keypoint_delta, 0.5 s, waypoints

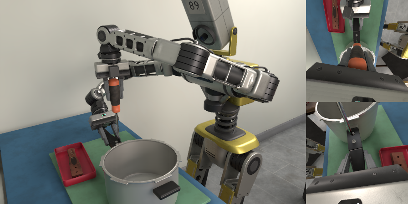R -179 489 887, 41 67 -62, -84 0 -54, 40. L -145 285 839, 0 100 0, 95 0 31, 35. Base. Camera 611, -1 35 94, 100 3 0

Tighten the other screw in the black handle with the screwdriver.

R500500500492500495509500505 L494499510451500528546499473 B500500500
